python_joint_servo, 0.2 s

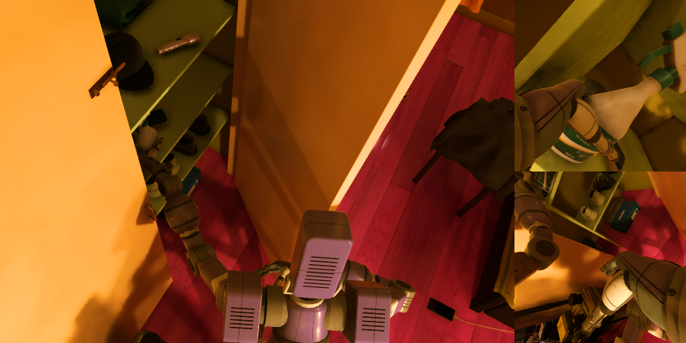R joints 63 44 -70 133 -118 39 -94, 254 90 712, -62 77 -17, 70 43 -57, 96, tips 15 -12 123, 21 106 124, 4 106 125, -13 107 122. L joints 76 24 22 72 163 31 -74, 716 585 890, 99 7 -8, 7 -100 0, 96, tips 15 12 123, 21 -95 127, 4 -105 125, -12 -104 121. Torso joints 230. Camera -201 250 2366, 48 -6 -87, 4 -100 9
right.servo_j([1.105, 0.767, -1.223, 2.324, -2.052, 0.687, -1.647])
right.gripper.move(0.096)
right.move_thumb(0.015, -0.012, 0.123)
right.move_index(0.021, 0.106, 0.124)
right.move_middle(0.004, 0.106, 0.125)
right.move_ring(-0.013, 0.107, 0.122)
left.servo_j([1.323, 0.415, 0.390, 1.264, 2.841, 0.547, -1.290])
left.gripper.move(0.096)
left.move_thumb(0.015, 0.012, 0.123)
left.move_index(0.021, -0.095, 0.127)
left.move_middle(0.004, -0.105, 0.125)
left.move_ring(-0.012, -0.104, 0.121)
torso.move(0.230)

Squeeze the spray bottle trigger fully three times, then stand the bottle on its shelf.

left.gripper.move(0.091)
left.move_thumb(0.015, 0.008, 0.124)
left.move_index(0.021, -0.099, 0.126)
left.move_middle(0.004, -0.100, 0.125)
left.move_ring(-0.012, -0.098, 0.121)
